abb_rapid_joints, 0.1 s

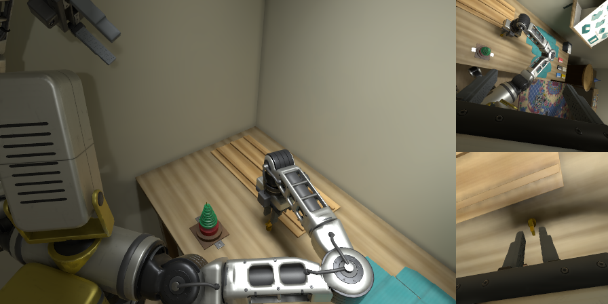R joints 127 77 -117 116 -79 95 81, 360 -349 67, 0 0 -100, -69 -73 0, 24. L joints 157 7 -77 39 -25 102 -134, 226 -43 581, 1 -71 -70, -54 -60 59, 110. Torso joints 230. Base. Camera -180 -378 754, 73 22 -64, 29 -96 0
T_ROB_R: MoveAbsJ [127.0,77.3,-116.7,116.5,-78.8,95.1,81.1], vmax, fine, tool0;
T_ROB_R: g_MoveTo 24.0;
T_ROB_L: MoveAbsJ [157.2,6.7,-76.8,39.1,-25.4,102.4,-134.1], vmax, fine, tool0;
T_ROB_L: g_MoveTo 110.0;
Set_torso [229.6];
Set_base [0.0,0.0,0.0];

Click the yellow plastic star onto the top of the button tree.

T_ROB_R: MoveAbsJ [126.7,77.3,-116.8,116.6,-79.0,94.8,81.3], vmax, fine, tool0;
